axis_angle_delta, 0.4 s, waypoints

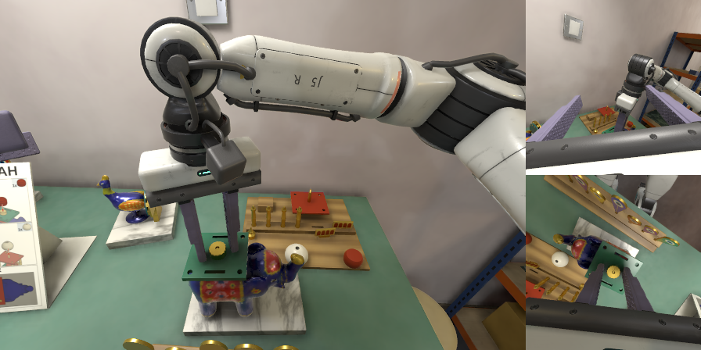R 390 -10 178, 0 0 -100, -11 99 1, 38. L 379 143 380, 51 -86 -7, -78 -49 38, 128. Base. Camera 156 -22 463, 80 -21 -56, -25 -97 0

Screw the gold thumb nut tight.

right position: 0.0 0.0 0.0; rotation: -0.01 -0.01 1.00 42.8
left position: 0.0 0.0 0.0
base: 0.0 0.0 0.0
